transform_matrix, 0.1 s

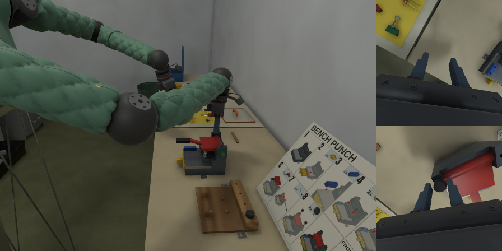R 797 307 918, 0 0 -100, -12 -99 0, 32. L 600 505 964, 31 15 -94, 44 -90 0, 44. Base. Camera 700 -637 1349, -2 91 -41, 100 4 3
right matrix: 0.992 -0.123 -0.002 0.797 -0.123 -0.992 -0.003 0.307 -0.002 0.003 -1.000 0.918; gripper: 0.032
left matrix: 0.842 0.444 0.306 0.600 0.417 -0.896 0.153 0.505 0.343 -0.002 -0.940 0.964; gripper: 0.044
base: 0.000 0.000 0.000

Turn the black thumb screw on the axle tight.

right matrix: 0.931 0.366 -0.002 0.798 0.366 -0.931 -0.004 0.307 -0.003 0.004 -1.000 0.918
left matrix: 0.842 0.444 0.306 0.600 0.417 -0.896 0.153 0.505 0.342 -0.001 -0.940 0.964
